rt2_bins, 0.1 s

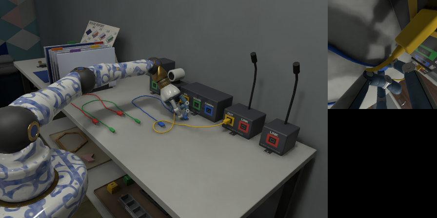R 696 53 10, 17 -61 -78, 20 -75 63, 23, tips 0 28 102, 14 3 144, -15 5 145. Base. Camera -18 -616 513, 60 67 -44, 76 -65 4

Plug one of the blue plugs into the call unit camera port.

0 128 128 128 128 128 128 240 128 128 128 128 128 128 128 128 128 128 128 128
